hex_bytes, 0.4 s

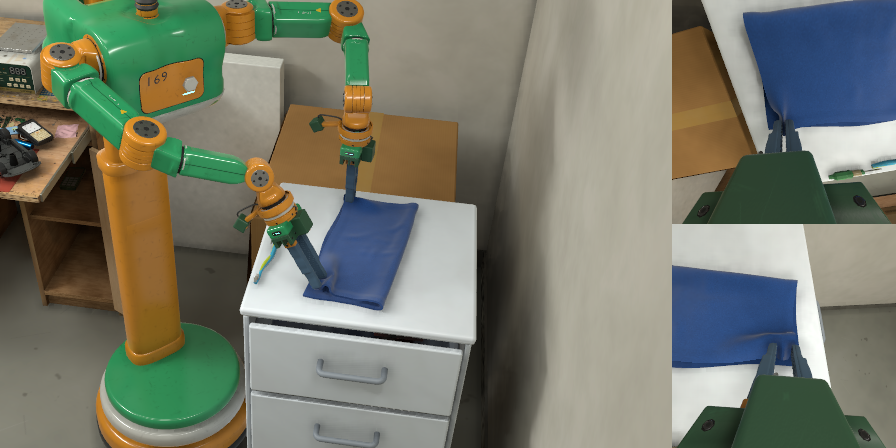R 14 1053 1179, 49 85 -20, -31 -5 -95, 21. L 79 1051 1438, 0 100 0, -26 0 -97, 4. Camera 1085, 3 62 79, 100 -5 0

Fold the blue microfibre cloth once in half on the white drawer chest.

7FF8008007FD8107F4BDA8067FF802800800800BEE
